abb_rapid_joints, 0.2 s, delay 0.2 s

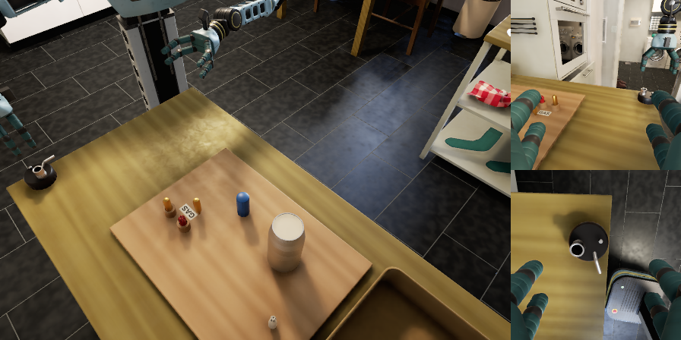R joints 70 80 -60 76 -96 98 -18, 443 -563 161, 0 0 -100, -98 -21 0, 100, tips 19 -58 131, 19 58 132, -19 58 131, -19 -58 131. L joints 53 36 -68 113 -133 16 -74, 498 -98 235, 43 -90 -10, -90 -43 0, 104, tips 19 60 131, 19 -60 131, -19 -60 131, -19 60 131. Torso joints 686. Base. Camera 1298 -392 793, -52 35 -78, 55 83 0
T_ROB_R: MoveAbsJ [69.5,79.9,-60.0,75.9,-96.0,98.3,-17.9], vmax, fine, tool0;
T_ROB_R: g_MoveTo 100.0;
T_ROB_R: Set_thumb [18.7,-57.9,131.2];
T_ROB_R: Set_index [18.6,58.4,131.5];
T_ROB_R: Set_middle [-18.6,58.4,131.2];
T_ROB_R: Set_ring [-18.6,-58.0,131.2];
T_ROB_L: MoveAbsJ [53.2,36.0,-67.7,112.7,-133.1,15.9,-74.3], vmax, fine, tool0;
T_ROB_L: g_MoveTo 104.0;
T_ROB_L: Set_thumb [18.6,60.2,130.9];
T_ROB_L: Set_index [18.6,-60.0,130.7];
T_ROB_L: Set_middle [-18.6,-60.4,131.4];
T_ROB_L: Set_ring [-18.6,60.5,130.7];
Set_torso [686.1];
Set_base [0.0,0.0,0.0];

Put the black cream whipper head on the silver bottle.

T_ROB_R: MoveAbsJ [69.5,80.1,-60.0,76.4,-96.0,98.3,-17.5], vmax, fine, tool0;
T_ROB_R: g_MoveTo 100.2;
T_ROB_R: Set_index [18.6,58.9,131.4];
T_ROB_R: Set_middle [-18.6,58.8,131.1];
T_ROB_R: Set_ring [-18.6,-58.6,131.1];
T_ROB_L: MoveAbsJ [53.2,36.4,-67.7,112.9,-133.0,15.7,-74.3], vmax, fine, tool0;
T_ROB_L: Set_thumb [18.6,60.7,130.9];
T_ROB_L: Set_index [18.6,-60.8,131.3];
T_ROB_L: Set_middle [-18.6,-60.0,131.3];
T_ROB_L: Set_ring [-18.6,60.6,130.6];
Set_base [1.4,-21.7,1.6];
